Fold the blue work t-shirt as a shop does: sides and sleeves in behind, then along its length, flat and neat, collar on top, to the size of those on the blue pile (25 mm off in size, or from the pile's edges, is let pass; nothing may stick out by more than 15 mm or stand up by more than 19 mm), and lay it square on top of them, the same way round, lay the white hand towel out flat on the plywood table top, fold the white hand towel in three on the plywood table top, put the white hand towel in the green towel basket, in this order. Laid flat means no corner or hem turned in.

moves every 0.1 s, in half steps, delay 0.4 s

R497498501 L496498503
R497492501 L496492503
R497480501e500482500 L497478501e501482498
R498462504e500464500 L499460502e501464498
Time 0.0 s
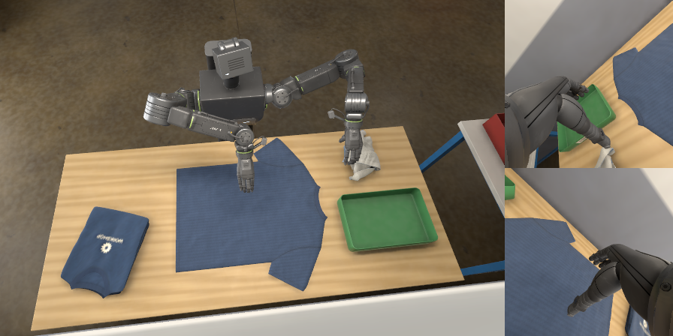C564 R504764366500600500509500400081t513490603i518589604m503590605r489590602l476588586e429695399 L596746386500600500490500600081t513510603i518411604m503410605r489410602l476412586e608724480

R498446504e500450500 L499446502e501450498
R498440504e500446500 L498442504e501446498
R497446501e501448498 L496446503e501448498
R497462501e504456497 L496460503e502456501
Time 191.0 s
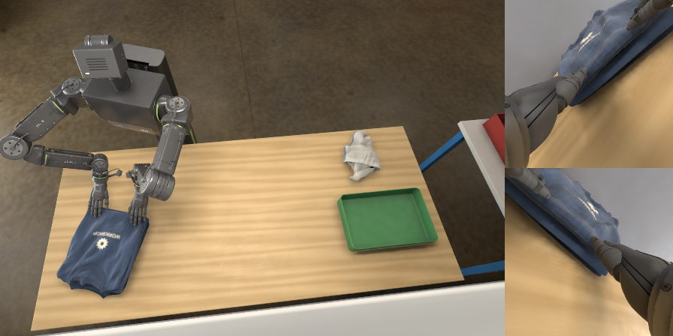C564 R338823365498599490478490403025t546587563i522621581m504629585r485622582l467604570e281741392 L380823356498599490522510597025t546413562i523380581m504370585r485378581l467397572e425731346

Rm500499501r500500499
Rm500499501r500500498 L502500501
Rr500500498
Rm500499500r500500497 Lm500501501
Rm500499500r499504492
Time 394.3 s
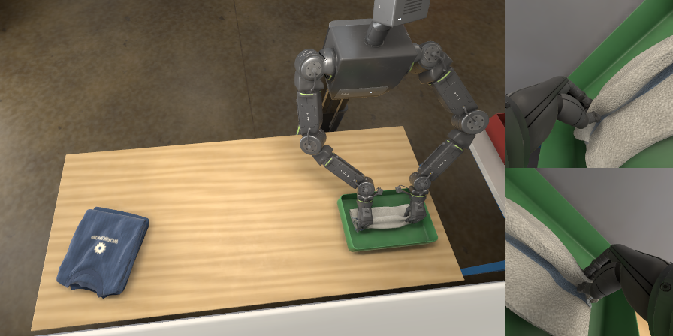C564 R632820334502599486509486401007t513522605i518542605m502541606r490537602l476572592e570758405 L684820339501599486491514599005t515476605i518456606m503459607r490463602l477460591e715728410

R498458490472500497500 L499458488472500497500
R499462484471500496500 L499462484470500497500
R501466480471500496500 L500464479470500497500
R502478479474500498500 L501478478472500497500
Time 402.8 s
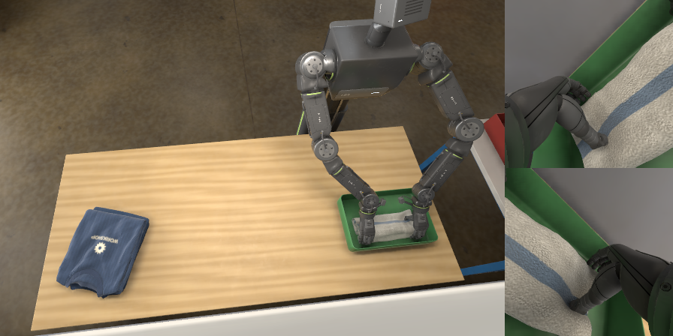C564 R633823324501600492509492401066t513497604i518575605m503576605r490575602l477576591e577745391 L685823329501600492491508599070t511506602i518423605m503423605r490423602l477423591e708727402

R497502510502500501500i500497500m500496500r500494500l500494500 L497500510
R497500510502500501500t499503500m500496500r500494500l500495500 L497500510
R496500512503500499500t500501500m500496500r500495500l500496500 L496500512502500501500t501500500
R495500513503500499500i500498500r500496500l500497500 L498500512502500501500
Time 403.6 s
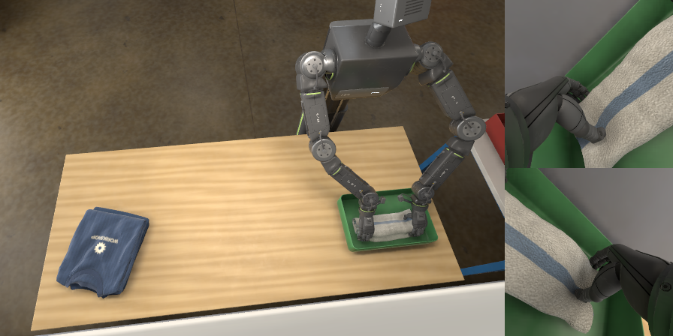C564 R633823327501600495509495401043t513513605i518568606m503569605r490564602l477565592e574745391 L684823332500600495491505599061t513497603i518423605m503423605r490423602l477423591e709726403

Rm500497500r500498500 Lt501502500
R497500505m500497500r500498500l500498500
Ri500497500m500497500r500498500 Lm500501500
Lt500501500
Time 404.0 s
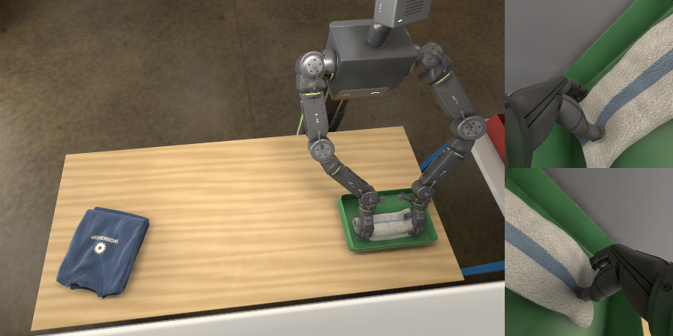C564 R632823328500600496509496400039t513515605i518566606m503567606r490560602l476561592e573746391 L684823333501600496491504599060t513495603i518423605m503423605r490423602l477423591e710726403

Rt499498500i500497500m500497500r500498500
hold
R498498504498500499500t499496500i500499500m500499500r500501500l500502500 L497496501497500501500t500506501i500497500m500497500r500496500l500496498
R500492500491500500500t499488501i500509501m500509501r499513502l500510500 L496488498491500500500t500511501i499493501m501490500r500490500l500492496
R500484496485500499500t500478500i500520500m500519500r500522502l498522497 L496482498485500499500t500515500i500490500m500487500l500492496
R501480494479500498500t500477498i500521498m500521499r500526499l499522495 L496478495479500498500t501514498i500493499m500491500r500493500
R503480495479500498500t500481496i500514497l501516494 L496480495479500498500t501510497i500496499r500495500l499494497
R503484495483500498500t500487496r500510498 L496484495482500500500t500504499l499495497
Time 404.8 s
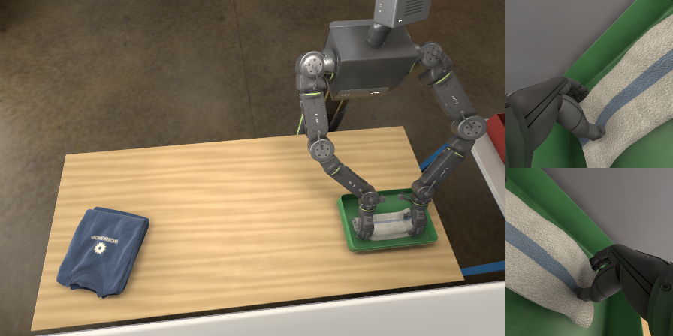C564 R633822328500600494509494401049t513510605i518571607m503571607r489567604l476567592e573746391 L684823333500600494491506599072t513501605i517417606m504416605r490416602l477420590e710726403

R502488496486500497500t500493498i500503499 L495488497485500499500t499500500
R502490496488498498500t500500501m500501500 L496490498488500498500
R503490499488498498500t500503501 L494490499488500498500e500506504
R503490499487500500500 L494490499488500498500
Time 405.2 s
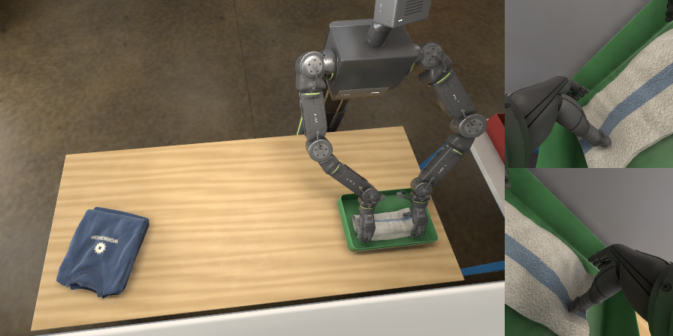C564 R633820327501599484509484402081t513488603i518588605m503589605r490588603l476587586e571747392 L684820332501599484491516598081t514512602i518412604m503410605r489410602l477415587e712728407

R503492499489500499500 L494492499489500499500
hold
hold
L499498502
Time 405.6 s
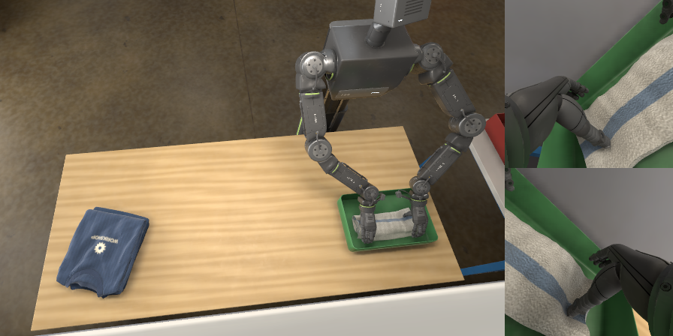C564 R634818326502597476509476403081t513489603i518589604m503589605r489590602l477587586e571747392 L683818331503597476491524597081t513511603i518411604m503410605r489410602l477415587e713730408

R496500503 L499500502
R496504503 L499504502
R496508503 L498508504
R497512501 L496510503
R497512501 L497512501
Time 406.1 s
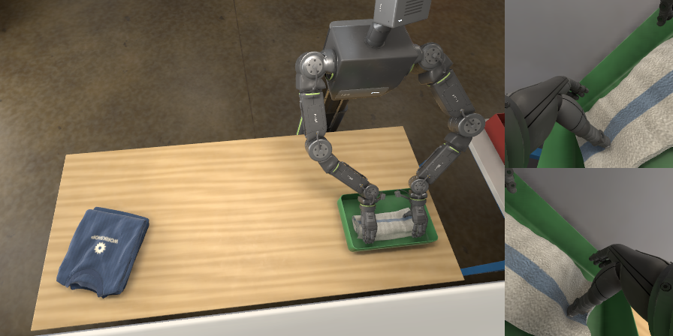C564 R634818325503597474509474404081t513489603i518589604m503590605r489590602l477587586e571748393 L683818331503597474491526596081t513511603i517411604m503410605r489410602l477415587e713730409

R499512502 L499512502
R498510504t500501501 L499510502
hold
hold
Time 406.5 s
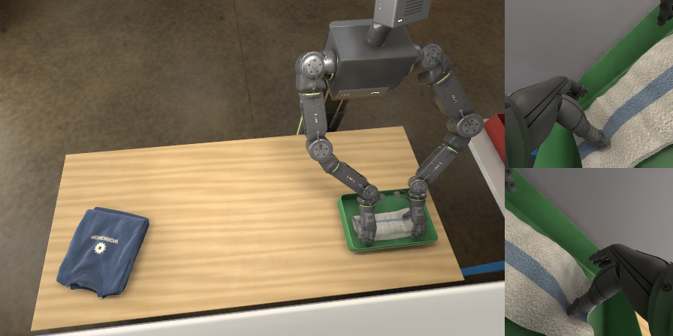C564 R634820325503597474509474404081t513489603i518589604m503590605r489590602l477587586e573748393 L683820331502597474491526596081t513511603i518411604m503410605r489410602l477414587e712732409

hold
Lt500499501
hold
Lt500499500
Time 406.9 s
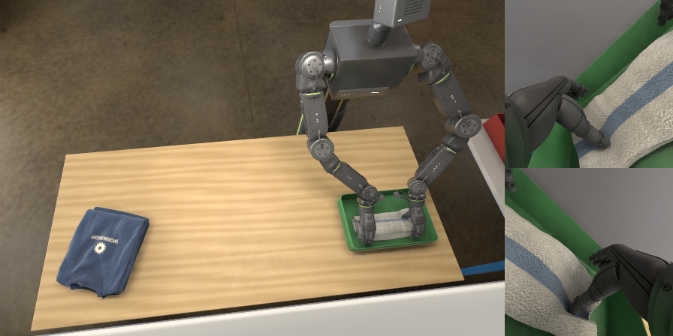C564 R634821325503597475509474404081t513490603i518589604m503590605r489590602l477587586e574748394 L683821331502597475491526596081t513511603i518411604m503410605r489410602l477414587e711732409

Rt500499500
L498502504
R498504504 L497504505
R497504510t501498499 L497504510
R496504516 L497502514t500501500
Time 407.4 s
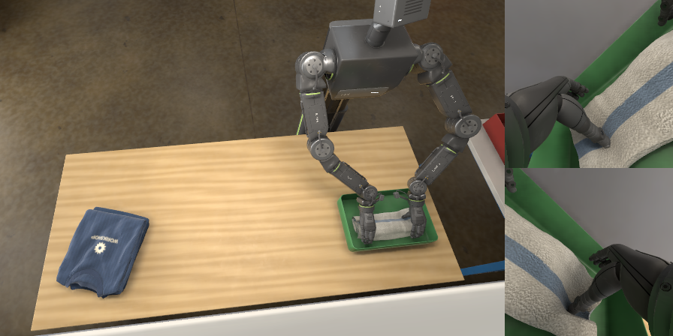C564 R634821325503597475509475404081t512490603i518589604m503590605r489590602l477587586e574748394 L683821331502597475491525596081t513510603i518411604m503410605r489410602l477414587e711732409

R494502520 L497502519t500502500
R496502520t501495498 L498502521t500504499
R495502522t501493498 L497502523t500507498
R495504522t501492498 L497502523t500510497
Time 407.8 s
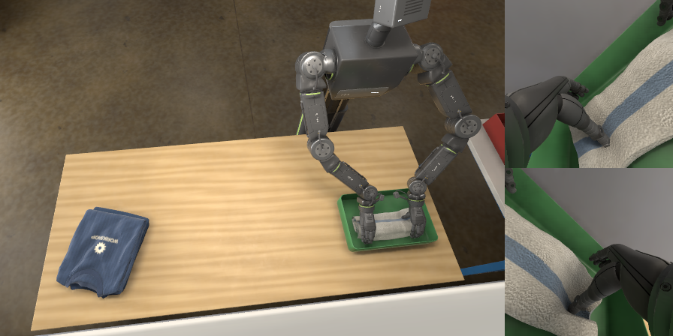C564 R634821326503597475509475404081t512492604i518589604m503590605r489590602l477587586e573748394 L683821331502597475491526596081t513508604i518411604m503410605r489410602l477414587e711733409

R495502522t501491497 L497502523t500512496
R497502523t500489496e493502501 L497502523t500513496
Rt500487496 Lt500512496
Rt500486495 L498502512t500511496
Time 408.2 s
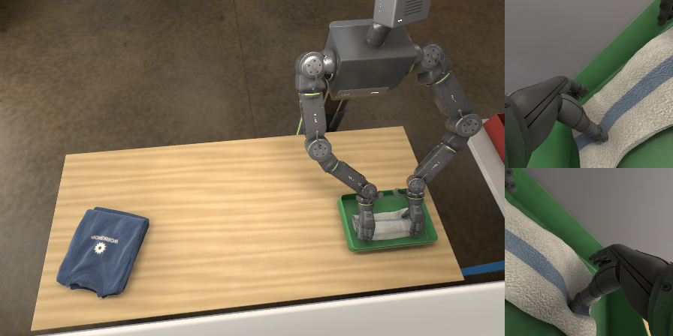C564 R634821329503597475509474404081t513495605i518589604m503590605r489590602l477587586e571750395 L683821334503597475491526596080t512504605i518411604m503410605r489410602l477414587e713733411

Rt500486495
Rt501485495
Rt501486494 Lt501508497
Rt501487495
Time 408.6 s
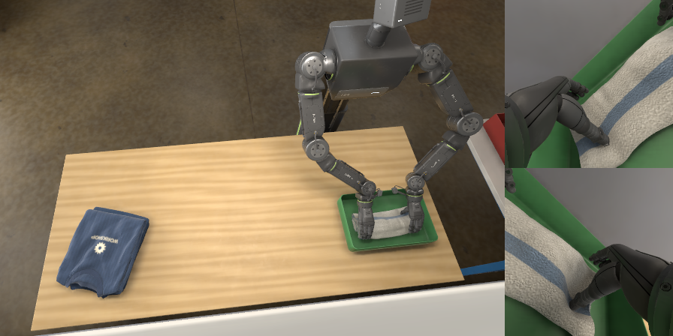C564 R634821331503597474509474404081t513495605i518589604m503590605r489590602l477587586e569750395 L682821337502597475491526596081t512510603i518411604m503410605r489410602l477413587e714732412

Rt501488495 Lt502507497
hold
Rt500493497 Lt502505498
Rt500494497
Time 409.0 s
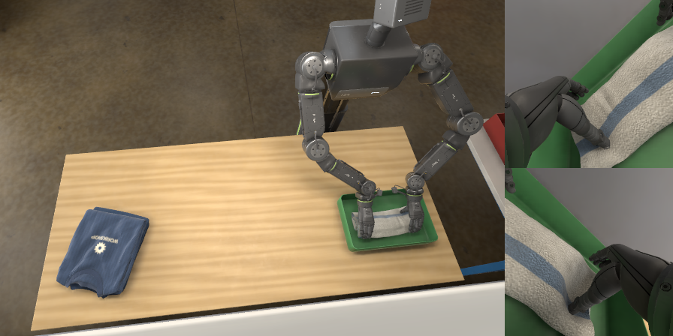C564 R634821331503597474509474404081t513489603i518589604m503590605r489590602l477587586e569750395 L682821337502597475491525596081t512512603i518411604m503410605r489410602l477413587e714732412

Rt500495498 Lt502504499
Rt500499500i500498501m500498500r500498500l500499500 Lt501499500i500504501m500502500r500502500l500502501
R495492504500500500500t500509502i500493501m500493500r500493500l500495503 L498490504t501491502i500509501m500507500r500508500l500506503
R495478502t500514502i500488501m500488500r500489500l500492504 L500476500500500500500t500485502i500514501m500512500r500512500l500510505
R494464499502500501500t500516502i500488500m500488500r500489500 L501464498502500501500t500481502i500512500m500512500r500512500l500510503e514474494
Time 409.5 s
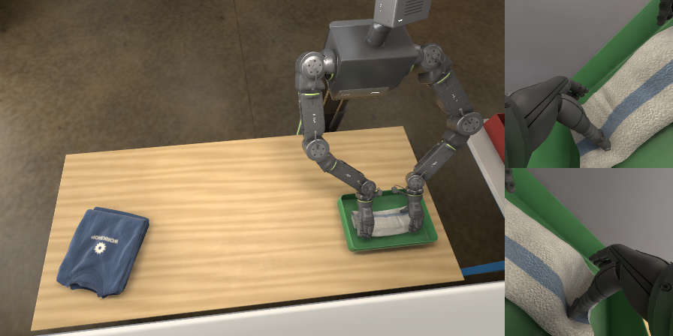C564 R634821331503597474509474404081t513486602i518589604m503590605r489590602l477587586e569750395 L682821337502597475491525596081t512513602i518411604m503410605r489410602l477413587e714732412

R495458497t500515501i500489500m500488500r500489500l500493503 L502456496i500504500m500512500r500511500l500505502e518468491
R495454497506500501500t500510501i500497500m500498500r500494500l500494502 L502452496506500501500t500495500i500504500m500505500r500505500l500503500
R493452496511500501500t500501500i500499500m500499500r500500499l500494502 L505450496511500501500t500497500m500505500r500504500
R491448495515500501500t500501500i500500499m500499500r500497500 L507450495515500501500t501493500i500504500m500501500r500505500l500504500
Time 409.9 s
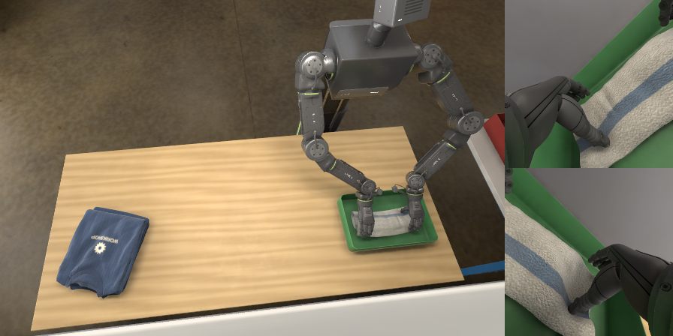C564 R633819332502597475509475404066t513499604i518577605m503578605r489579602l477580590e567749394 L683819337502597475491525596064t512500604i517425606m503421605r490421602l477424591e716731412

R489450494518500500500t501515498i500491499m500494499r500497500 L507450495518500500500t500499500i501500500m500501500r500501500l499500500
R489450494518500500500t500499500i500499500m500499500r500499500 L508450493518500500500t500495500i500503500m500502500r500501500l500499500
R489450494518500500500t500499500i500500501m500499500r500499500e485470474 L508450493518500500500t500502500i500500499m500501500r500499500
R491450495517500502500 L508450493519500503500
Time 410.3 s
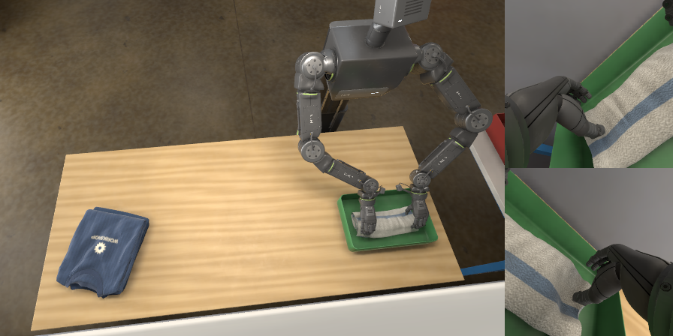C564 R633811331502598480509480402055t513506605i518573605m503574605r489574602l476573592e563747391 L684811336502598480491520598051t512492605i517429606m504429605r490429602l477428592e719724411

R491450495517500502500m500499500 L507450495517500502500i500499500
R492462498512500502500 L506462497513500500500
R496478500509500500500
hold
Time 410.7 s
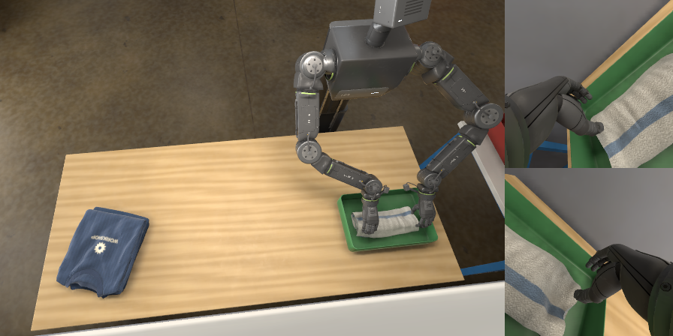C564 R631804330501599489509489401050t513509605i518570606m503572605r490572602l476573592e560743387 L685804335501599489491511599048t513490605i518430605m504430605r490429602l477427592e721715409

L497496501
hold
hold
R496498503
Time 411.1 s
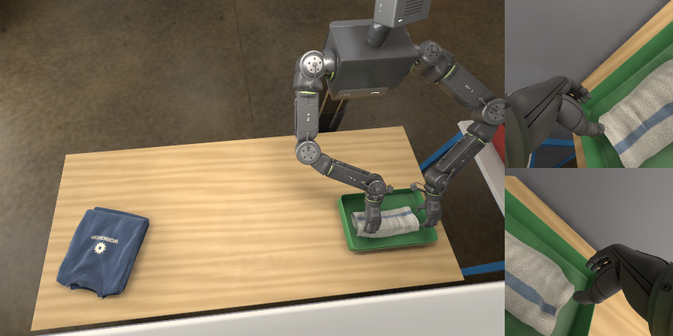C564 R630798330500600496509496401050t513508605i518570606m503571605r490571602l476573592e559740385 L686798335501600496491504599050t513492605i518430605m504430605r490429602l477427592e722711408

hold
Re499506497 Le500498496
R497498501e498512495 L498496504e502502496
Re496518491 Le505506498
Re494522490 L499496502e508512502
Re494526490 Le509516505
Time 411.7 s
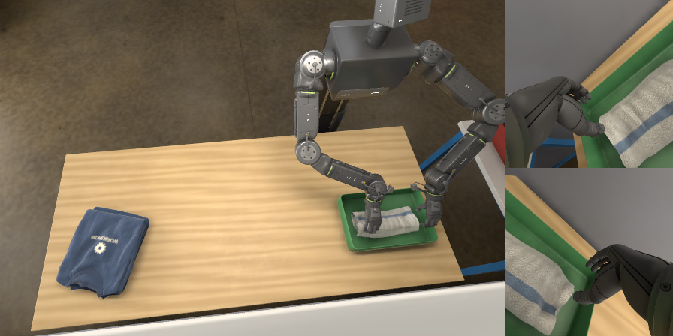C564 R630798330500600497509497400050t513508605i518570606m503571605r490571602l476573592e559741385 L686798335501600496491504599050t513492605i518430605m504430605r490429602l477427592e722710408

R499496502e495528488 Le509520505
Re495532488 Le511522506
Re493534487 Le510524507
Re493534487 Le510524507
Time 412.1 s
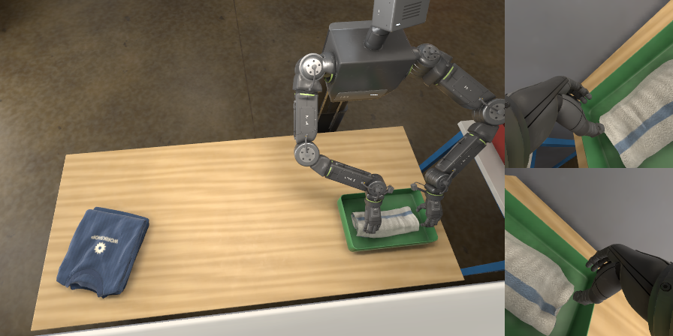C564 R630798330500600497509497401050t513508605i518570606m503571605r490571602l476573592e557744383 L686798335501600496491504599050t513492605i518430605m504430605r490429602l477427592e723712408

Re496534486 Le510524507
Re496534486 Le510526507
Re497530485 Le509528509
Re494514477 Le507528508
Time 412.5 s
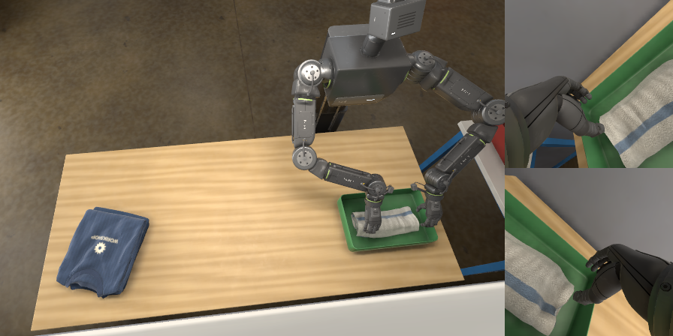C564 R630798330500600497509497401050t513508605i518570606m503571605r490571602l476573592e556750381 L686798335501600496491504599050t513492605i518430605m504430605r490429602l477427592e726716410

Re493496471 Le505526507
Re494486469 Le506524506
Re493484474 Le504522505
R497500501e497488480 L499500502e503520504
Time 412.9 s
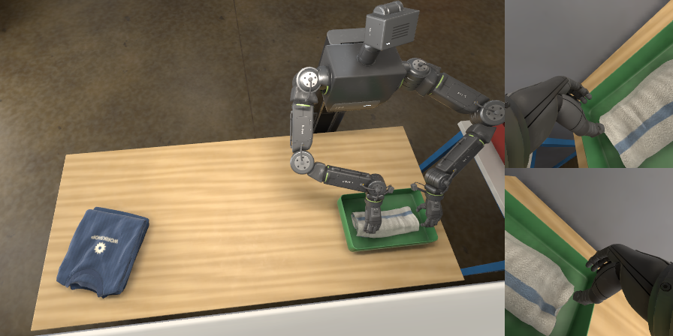C564 R630798330501600497509497401049t513508605i518570606m503571605r490571602l476573592e555755379 L686798335501600496491504599050t513492605i518430605m504430605r490429602l477427592e727720412

Re499490486 Le502516501
hold
Re501496494 Le499506497
hold
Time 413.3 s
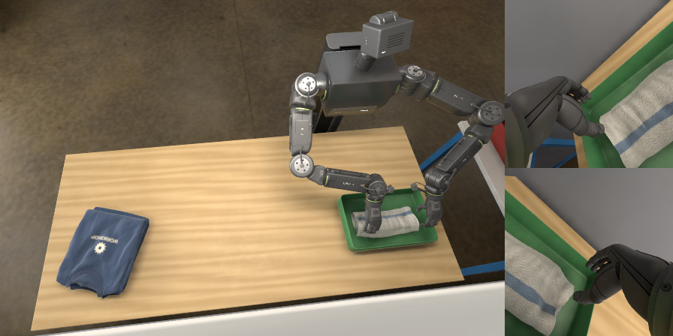C564 R630798329500600496509496401049t513508605i518570606m503571605r490571602l476573592e554753374 L686798335501600496491504599050t513492605i518430605m504430605r490429602l477427592e728724413

hold
hold
L496500503
hold
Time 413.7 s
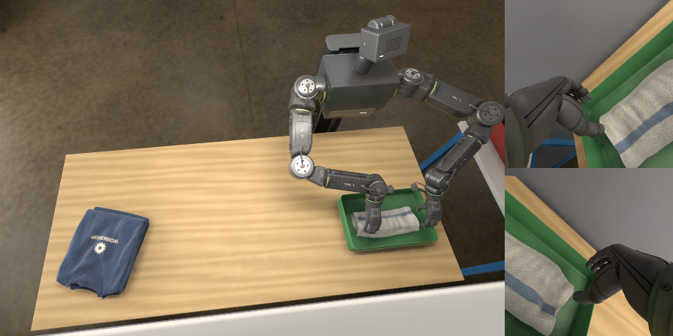C564 R630798329500600497509497401049t513508605i518570606m503571605r490571602l476573592e553752373 L686798335501600496491504599050t513492605i518430605m504430605r490429602l477427592e729725413

hold
R498510495509500500500t500503500i500498500m500496500r500496500l500497500e509492496 L499510493511500501500t500496500i500504500m500504500r500504500l500505500
R499522488517500502500t500509500i500492500m500490500r500491500l500492500e515480492 L501522485519500503500t500490500i500509500m500510500r500509500l500510500
R500530482524500501500t500510500i500489500m500490500r500490500l500490499e524474490 L502530479525500504500t500495500i500502500m500501500r500506500l500506500
R502534479526500502500t500510499i500495499m500498500r500495500l500495499e530472491 L503532477526500502500t501483497i500508499m500504499r500506500l500505500
R502532479527500501500t499500500i500497500m500499500r500498500l500501500e537472490 L503532477526500502500t500498500i500504500m500504500l500503500
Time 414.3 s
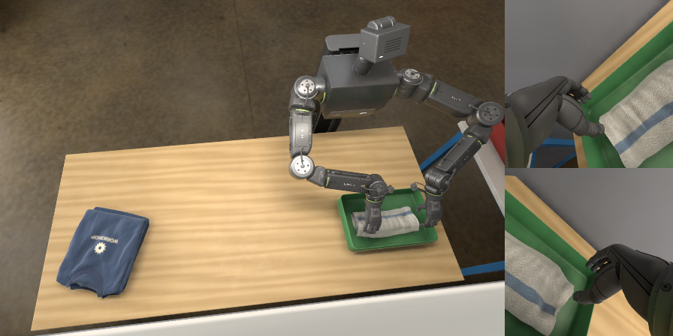C564 R630798329500600498509498400048t513509605i518570606m503570605r490570602l477572592e554751373 L686798335501600498491502600048t513491605i518430605m504430606r490430602l477428592e728725413

R501532480526500502500t500501500i500497500m500499500r500498500l500499500e540478494 L502532479526500502500t500498500i500505500r500503500
R499532484521500502500t501513497i500490498m500494499e534492500 L500534482521500502500t500499500m500501500
R499534488515500501500t500501500i500499500m500498500l500498500e529508504 L499534488515500501500t501483495i500509498m500503498r500501500
R499534493512500499500i500502500l500499500e527514505 L498534492511500501500t500497500i500502500m500502500
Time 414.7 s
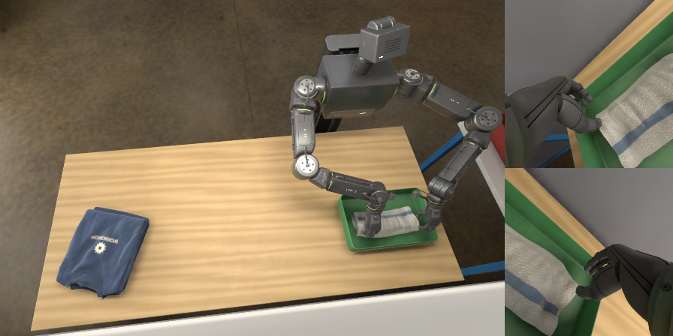C564 R631804326499599513510513401031t513519604i518562605m503563605r490562602l476564592e558747371 L687804331499599513491487599028t513478603i518439605m504437605r490438602l477437592e723725406

R498534495509500500500 L499534493509500500500t499506501i500498500m500501500
R498536495509500500500 L499534493509500500500
R498534495509500500500 L498534495509500500500
R499524497 L497522496
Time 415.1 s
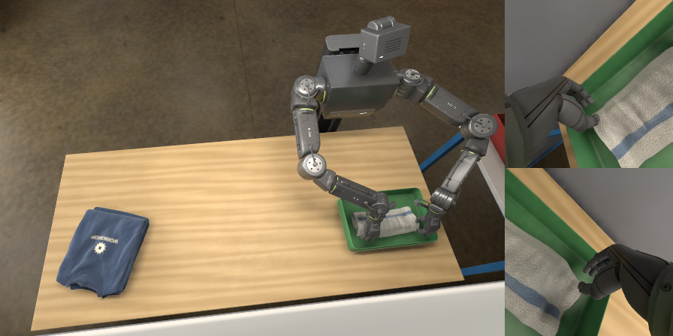C564 R631811324498597524509524403026t513521604i518559605m503560605r490560602l476562592e563747371 L687811328497597524491475597017t513472603i518444605m504441605r490440602l477438592e719727401

L498512499
hold
L499498502500500500500
hold
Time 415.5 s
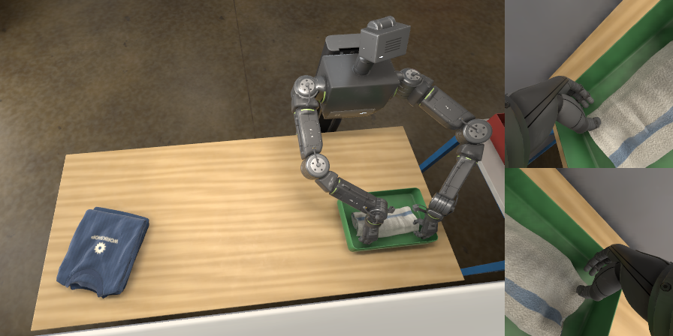C564 R631816323497596529509529405028t513519604i518559605m503560605r490560602l476562592e567749372 L687816327497596529491471595028t512481604i518440605m504440605r490440602l477438592e715731397

hold
hold
R497504501 L496504503
R497510501 L496510503
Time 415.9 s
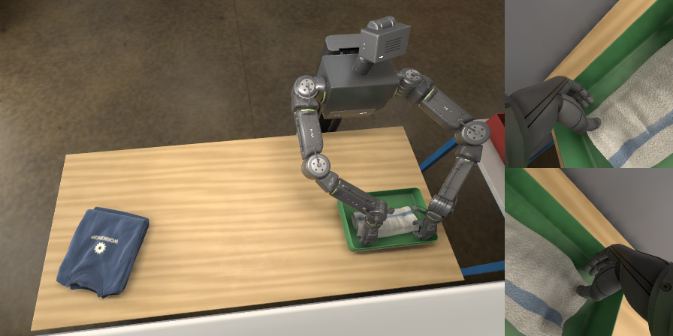C564 R631816323497596529509529405028t513519604i518559605m503560605r490560602l476562592e567749372 L687816327497596529491471595028t512481604i518440605m504440605r490440602l477438592e715731397

R497516501 L497516501
R497518501 L498518499
R497518501 L498518499
R499518502 L497516501
R497518501 L499516502
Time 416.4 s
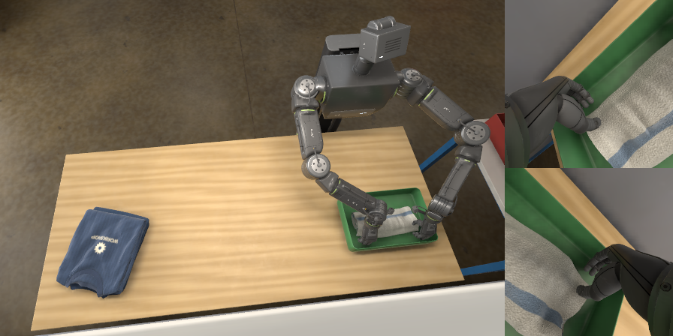C564 R631817323497596529509529405028t513519604i518559605m503560605r490560602l476562592e567750373 L687817327497596529491471595028t512481604i518440605m504440605r490440602l477438592e714732397

R497518501 L499518502
R497518501 L500518500
R497516501 L497518501t501498500
R499512502 L497514501
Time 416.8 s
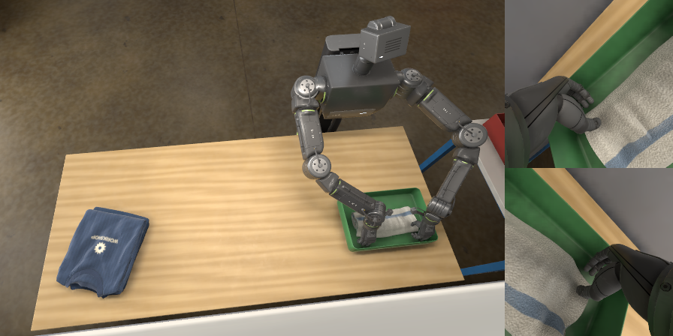C564 R631821322497596529509529405028t513519605i518559605m503560605r490560602l476562592e569752374 L687821327497596529491470595029t512481604i518440605m504440605r490440602l477438592e713734396

Rt500501500 L499512502t502495500
Lt501493500
Rt500502500 Lt500492500
Lt499491500
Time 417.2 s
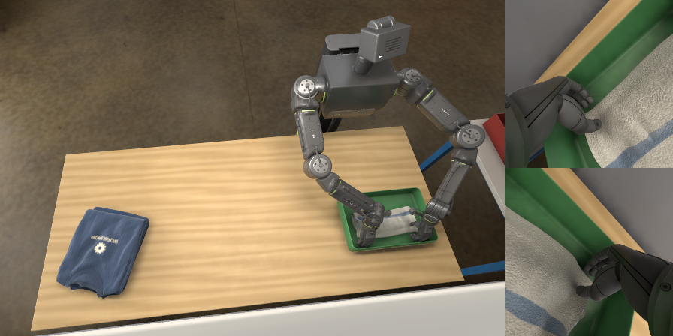C564 R631824322497596529509529405029t513518605i518559605m503560605r490560602l476562592e570753374 L687823327497596529491470595033t512485604i518440605m504440605r490440602l477438592e712736396

Rt500503499 Lt498492499
Lt498492499
Rt500504499 Lt498492499
Lt498493499
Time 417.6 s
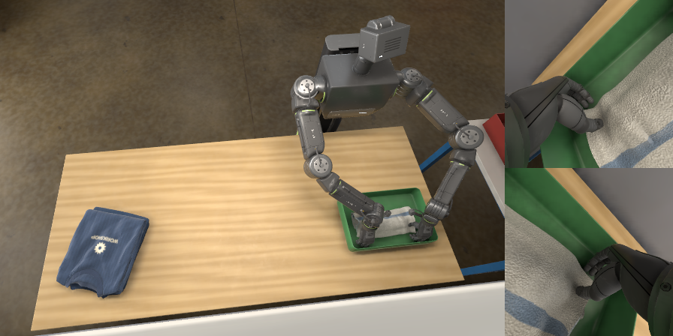C564 R631824322497596529509529405030t513517605i518559605m503560605r490560602l476562592e570754374 L687824326496595530491470595031t514484605i518440605m504440605r490440602l477438592e712736396

Rt500504500 Lt498494499
Lt498495499
Rt500503500m500499500r500499500l500499500 Lt498494499i500499501r500501500l500501500
Rt500506500i500495500m500495500r500495500l500495500 Lt499498499i500504500m500504500r500505500l500505500
R498500504r500495500 L500500504t499499499r500505500
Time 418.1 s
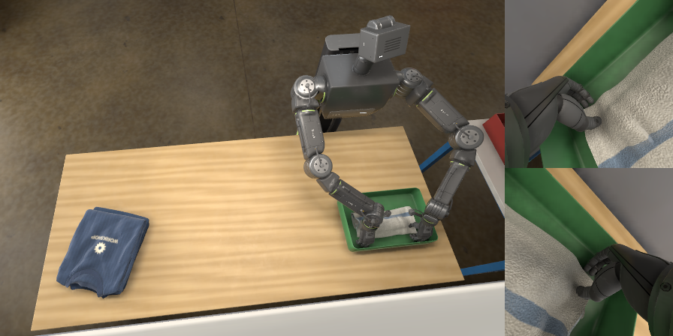C564 R631824322497596529509529405029t513518605i518559605m503560605r490560602l476562592e570754374 L687824327497596529491470595027t513479605i518440605m504440605r490440602l477438592e712736396

Ri500495500m500495500r500494500l501495500 Li500506500m500504501r500505500l500505500
R497498505t500507500i500495500m500495500r500494500l501495500 L499498506t499500500i500504500m500504500r500505500l500505500
Ri500495500m500495500r500494500l500495500 L499498506t499501500i500505500m500505500r500505500l500505500
R497498505t500507499i500495500m500495500r500494500l500495500 L498498508i500505500m500506500r500506500l500505500
R497498505t500505499i500495500m500494500r500494500l500495500 L498496508i500505500m500505500r500506500l500505500
R496496507t500504499i500495500m500494500r500494500l500495500 L498496508i500505500m500506500r500506500l500505500
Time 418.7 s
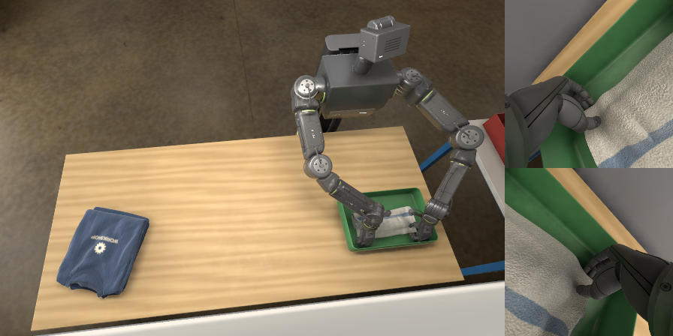C564 R631824323497596529509529405021t512520605i518553605m503554605r490553602l477555592e570753374 L687824327497596529491471595022t513479604i518445605m504445606r490446602l477444592e712736396

R496494507i500494500m500494499r500494500l500495500 L498494508i500506500m500506500r500506500l500505500
R496494507i500494500m500493499r500494500l500495500 L498494508i500506500m500507500r500506500l501505500
R498494508i500493499m500493499r500495499l500495500 L498494508i500506500m500507499r500506500l501505500
R498494508i500493498m500494499l500495500 L499492506i500507499m500508499r500505499l500505500
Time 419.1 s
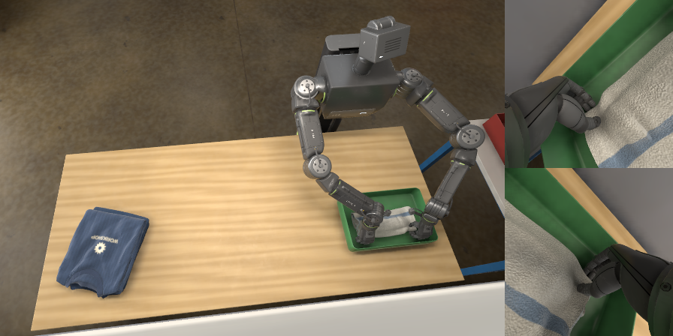C564 R631824323498596529509529405013t513523605i518548606m503549606r490546603l477550592e569753374 L687823327497596529491471595017t513480604i518450606m504449606r490453603l476450592e713735396

Rt499505499i500497499m501498499l501495500 L499494506t500499501m500505499l500505500
Rt501521494i499490496m501494497r500499500 Lt502482496i499509496m500505497
Rt503535485i498483492m501490495 Lt503468488i498515492m501508495
Rt505541477i497479488m501487492 Lt505462480i497519489m501510493
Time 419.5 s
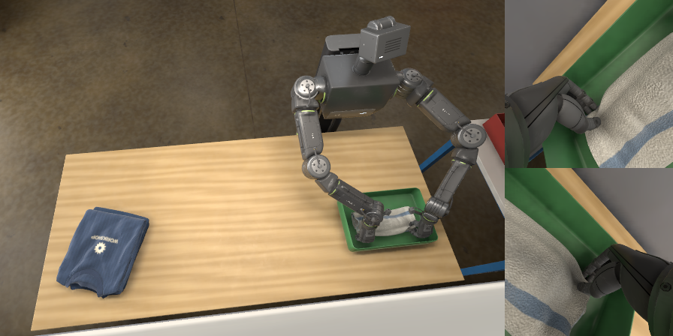C564 R631823324497596529509529405007t513523605i518543606m503543606r489539602l476544592e568753374 L687823328497596529491471595011t512480604i518456606m504457606r489460603l477456592e714735397

Rt505541477m502486492 Lt505464481
Ri497478487 Lm500511494
Lt504464481i497520488m501511494
Li496521487m501512494
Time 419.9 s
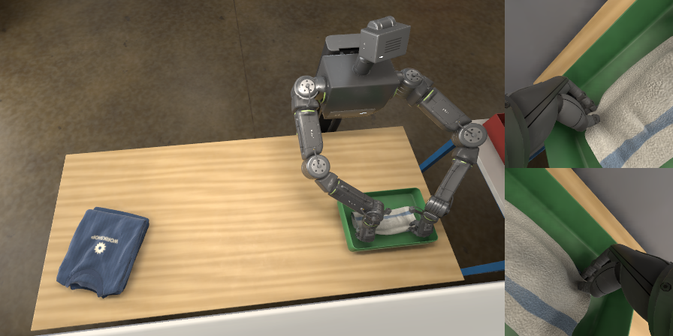C564 R631822324497596529509529405003t513526605i518541605m501542606r489538602l477540592e568753374 L687822329497596529491471595001t513475604i518461604m505460605r489462602l477460592e714734397

Lt504463480m502511494
hold
Lt504463480
hold
